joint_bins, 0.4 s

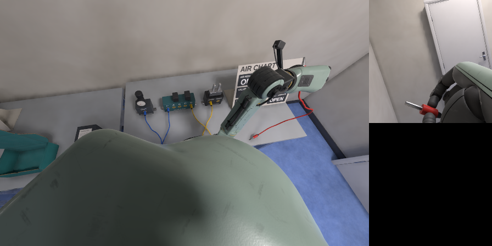R joints 1 28 138 -34 -93 63, 649 -115 1281, 85 0 -53, 18 -94 29, 1, tips 24 41 128, 26 69 131, 8 54 76, -13 52 68. Torso joints 659. Base. Camera 81 35 1617, 36 25 -90, 57 -82 0

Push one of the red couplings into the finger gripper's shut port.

107 80 141 129 130 139 0 128 130 128 129 127 127 128 128 128 128 128 128 128 128 128 128
